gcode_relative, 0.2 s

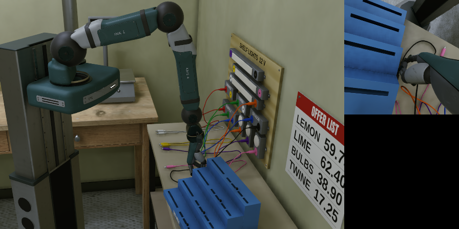R 500 217 61, 72 21 -66, -65 -11 -75, 0, tips 33 78 94, 29 110 121, 5 41 64. Base. Camera 879 -1002 854, -37 83 -41, 91 41 2

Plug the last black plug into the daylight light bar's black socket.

G91 G1 X0.0 Y-0.1 Z-2.5
